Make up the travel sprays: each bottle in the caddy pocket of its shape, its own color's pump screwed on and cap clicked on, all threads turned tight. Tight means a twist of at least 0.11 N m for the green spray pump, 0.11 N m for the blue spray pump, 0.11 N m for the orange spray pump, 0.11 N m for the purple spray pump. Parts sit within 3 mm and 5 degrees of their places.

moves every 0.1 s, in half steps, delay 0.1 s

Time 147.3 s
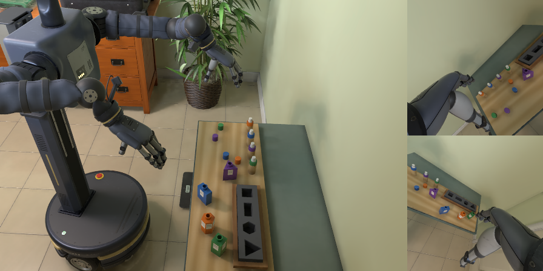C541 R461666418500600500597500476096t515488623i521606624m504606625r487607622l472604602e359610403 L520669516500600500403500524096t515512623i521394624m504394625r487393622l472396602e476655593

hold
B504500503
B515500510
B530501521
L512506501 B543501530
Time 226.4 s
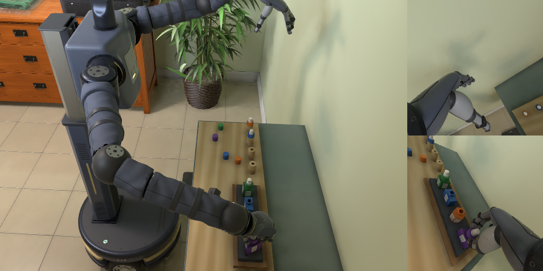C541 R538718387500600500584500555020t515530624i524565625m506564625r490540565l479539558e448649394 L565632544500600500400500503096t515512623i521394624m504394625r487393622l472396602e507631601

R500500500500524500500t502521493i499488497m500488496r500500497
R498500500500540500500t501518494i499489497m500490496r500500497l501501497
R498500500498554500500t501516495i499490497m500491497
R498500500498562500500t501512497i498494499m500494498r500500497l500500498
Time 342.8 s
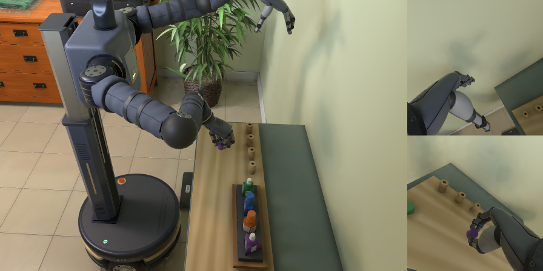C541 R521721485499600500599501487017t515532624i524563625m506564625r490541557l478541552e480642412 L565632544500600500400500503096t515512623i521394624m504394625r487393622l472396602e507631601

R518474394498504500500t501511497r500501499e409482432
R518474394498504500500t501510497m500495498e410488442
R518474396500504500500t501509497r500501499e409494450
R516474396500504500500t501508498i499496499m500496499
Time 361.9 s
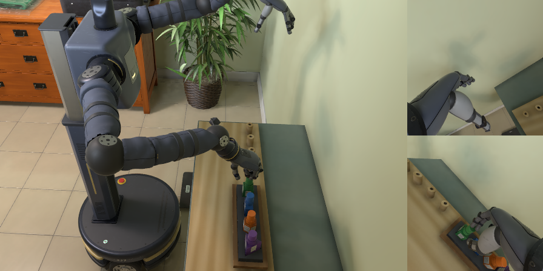C541 R537709439500600500598500519027t515526624i524568625m507568625r490540566l479539559e446641393 L565632544500600500400500503096t515512623i521394624m504394625r487393622l472396602e507631601

R498528498
R496534499i500501501
R495538497m500503501
R495540495i500503502m500503502
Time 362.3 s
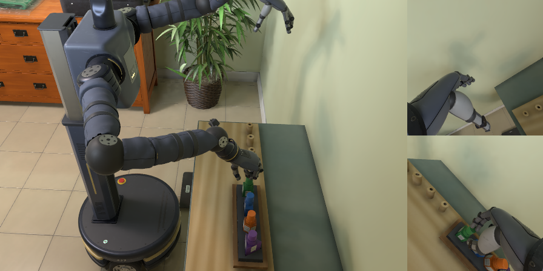C541 R537710439503600500598497520024t515526624i523565624m506565624r490540566l479539559e446642393 L564631544500600500400500503096t515512623i521394624m504394625r487393622l472396602e507631601

Ri500504502m500504502
R493528495t500499500i501506502m500505502
R493518495i501507503m500506503
R495506495
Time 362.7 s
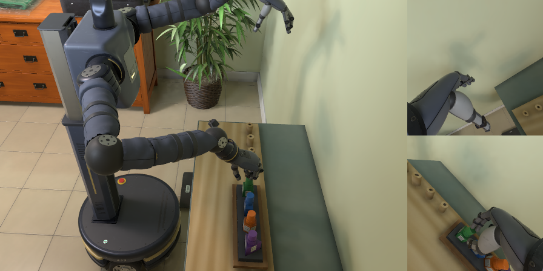C541 R537710439503600500598497519025t515526624i523566624m506567624r490540566l479539559e446642393 L564632544500600500400500503096t515512623i521394624m504394625r487393622l472396602e507631601

R497494497i501506502
R500494498m500503501
Ri500501500m500500499
Ri500497499m500498499
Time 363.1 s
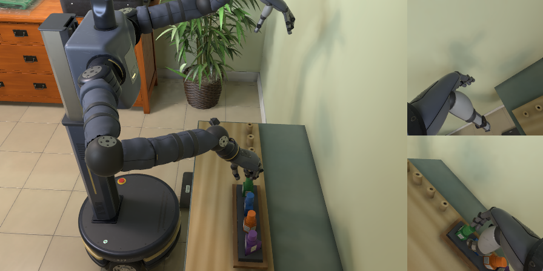C541 R537709438500600500598500519031t515525624i524572627m506571627r490540566l479539559e446642393 L565632544500600500400500503096t515512623i521394624m504394625r487393622l472396602e507631601

Rm500497499
R498498500i500497499
R500486500
R497468503t500496500i500504500m500504500
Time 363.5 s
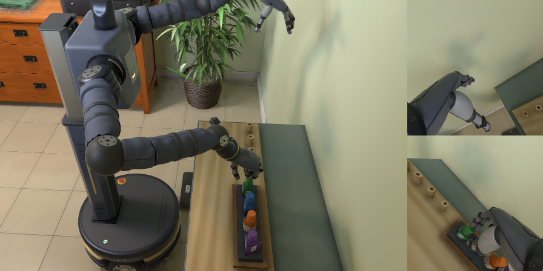C541 R536708438500600499598500519028t515525624i524568626m506568626r490540566l479539559e445641393 L565632544500600500400500503096t515512623i521394624m504394625r487393622l472396602e507631601

R484446512t500488500i500513500m500513500
R468432523t500480500i500520500m500520500
R449436538t500483500
R435446547
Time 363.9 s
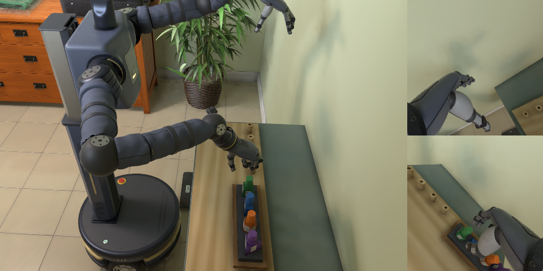C541 R531696442500600500598500519058t515511625i524584626m506584626r490540566l479539559e440641392 L565632544500600500400500503096t515512623i521394624m504394625r487393622l472396602e507631601

R431454550i500503500
R435462549m500501500
R451474537
R468484523
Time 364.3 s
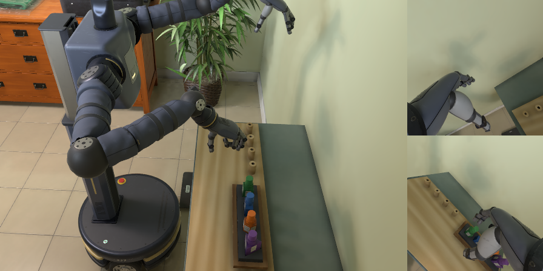C541 R517687452501600499598499519070t515504624i524589626m506589626r490540566l479539559e435641391 L565632544500600500400500503096t515512623i521394624m504394625r487393622l472396602e507631601

R486492511
R497498503
hold
hold
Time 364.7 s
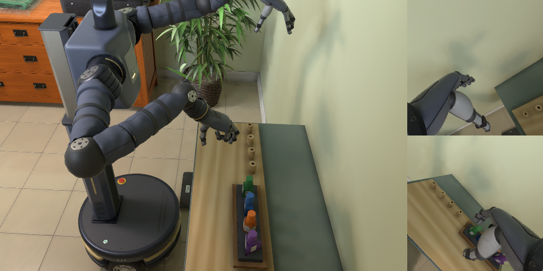C541 R514685455500600499598500519070t515504624i524589626m506589626r490540566l479539559e435641391 L565632544500600500400500503096t515512623i521394624m504394625r487393622l472396602e507631601

hold
hold
hold
hold
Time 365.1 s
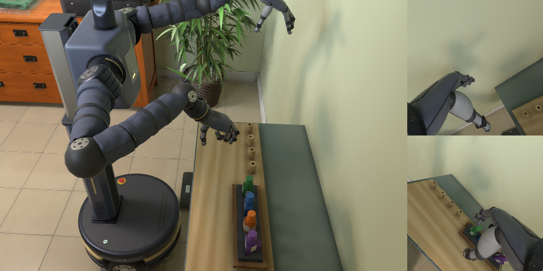C541 R514685455500600500598500519070t515504624i524589626m506589626r490540566l479539559e435641391 L565632544500600500400500503096t515512623i521394624m504394625r487393622l472396602e507631601

hold
hold
hold
hold
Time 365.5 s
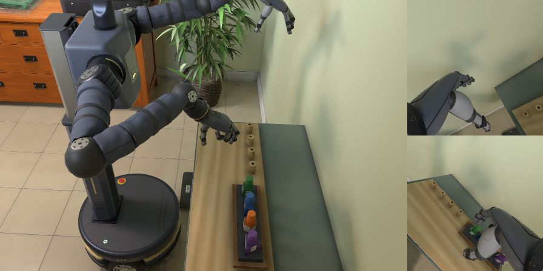C541 R514685455500600500598500519070t515504624i524589626m506589626r490540566l479539559e435641391 L565632544500600500400500503096t515512623i521394624m504394625r487393622l472396602e507631601

done
